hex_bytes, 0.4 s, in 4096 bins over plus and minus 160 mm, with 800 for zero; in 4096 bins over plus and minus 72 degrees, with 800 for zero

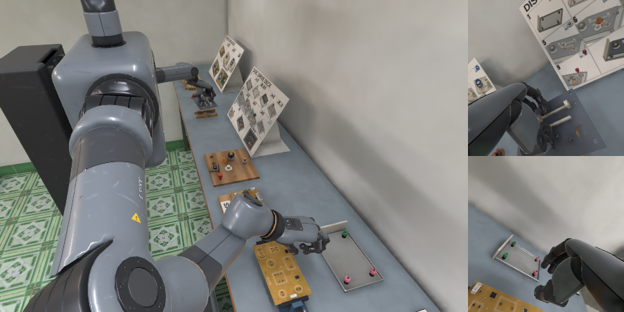R 176 573 394, 29 96 1, 95 -29 11, 34, tips 17 22 124, 26 72 125, 6 72 125, -13 40 67. L -151 632 1359, 2 100 2, -83 3 -55, 9, tips 17 -27 109, 25 -62 110, 6 -44 67, -13 -42 60. Base. Camera 714, 0 60 80, 100 0 0

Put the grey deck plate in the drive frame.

800800800800800800A4B800800800800800800800800800800800800B128CE6797F680778EFFF80D7DA7E180081A7E68008007F08008007F3800800800
